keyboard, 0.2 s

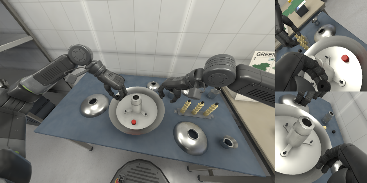R 134 353 274, -1 100 -1, -75 0 66, 33, tips 15 23 125, 24 71 125, 6 71 125, -10 40 66, -22 39 59. L -108 346 282, 0 100 0, -97 0 23, 17, tips 15 -29 124, 24 -62 125, 6 -61 125, -10 -41 57, -22 -42 51. Base. Head 10 39. Camera 552, -2 74 67, 100 3 0

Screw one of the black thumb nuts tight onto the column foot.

R> d50 f10 w22 q4 x1 L> d42 r15 w29 q3 x15 thumb 0 -2 -1
